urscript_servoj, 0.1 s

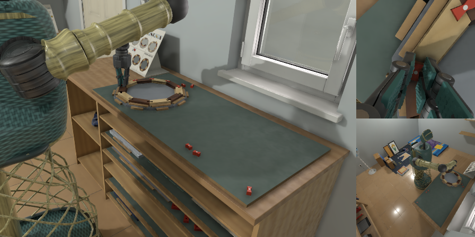R joints 109 -2 67 102 -75 -64 55, 549 267 61, 0 0 -100, 67 -74 0, 14. Torso joints 612. Base. Camera -25 -1106 625, 50 73 -46, 84 -54 5
servoj([1.9003, -0.0354, 1.1717, 1.7833, -1.3061, -1.1181, 0.9550])
rq_move(223)
set_torso([0.612])
set_base([0.000, 0.000, 0.0000])

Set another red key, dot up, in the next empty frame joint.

servoj([1.8973, -0.0367, 1.1742, 1.7831, -1.3104, -1.1207, 0.9589])
rq_move(255)
